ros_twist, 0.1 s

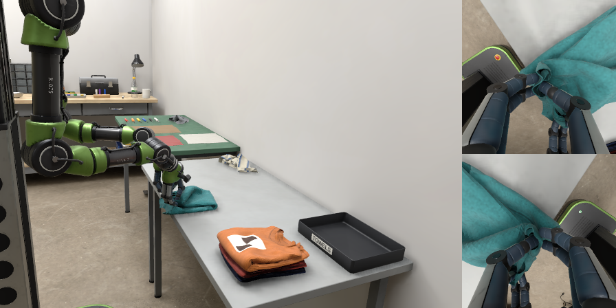R 434 -54 842, 9 6 -99, -82 -56 -11, 0, tips 0 -8 143, 12 8 144, -12 9 145. L 433 56 843, 9 -6 -99, 83 -55 11, 0, tips 0 7 143, 12 -8 144, -12 -9 145. Base. Camera 122 -1243 1372, 39 88 -27, 92 -40 5

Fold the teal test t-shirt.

right_twist: {linear: {x: -0.009, y: -0.015, z: -0.009}, angular: {x: 0.00, y: 0.00, z: 0.00}}
right_gripper: {position: 0.000}
right_thumb: {thumb_x: 0.000, thumb_y: 0.000, thumb_z: 0.000}
right_index: {index_x: 0.000, index_y: 0.000, index_z: 0.000}
right_middle: {middle_x: 0.000, middle_y: 0.000, middle_z: 0.000}
left_twist: {linear: {x: -0.015, y: 0.015, z: -0.017}, angular: {x: 0.00, y: 0.00, z: 0.00}}
left_gripper: {position: 0.000}
left_thumb: {thumb_x: 0.000, thumb_y: 0.000, thumb_z: 0.000}
left_index: {index_x: 0.000, index_y: 0.000, index_z: 0.000}
left_middle: {middle_x: 0.000, middle_y: 0.000, middle_z: 0.000}
cmd_vel: {linear: {x: 0.000, y: 0.000}, angular: {z: 0.00}}
